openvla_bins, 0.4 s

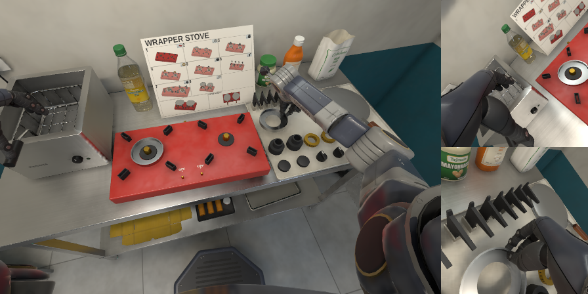R 254 -138 813, -8 58 81, 79 -45 40, 0, tips 15 42 124, 25 52 125, 2 50 124, -10 40 59, -21 40 54. L -424 -36 444, 0 54 84, -8 84 -54, 96, tips 15 12 123, 21 -106 124, 4 -106 125, -13 -107 122, -28 -104 102. Base. Head -7 57. Camera 666, 0 -54 -84

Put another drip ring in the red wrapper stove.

127 122 119 128 128 128 0 128 128 128 128 127 128 128 128 128 128 129 126 128 129 126 128 128 128 128 128 128 255 128 128 128 128 128 128 128 128 128 128 128 128 128 128 128 128 128 128 128 128
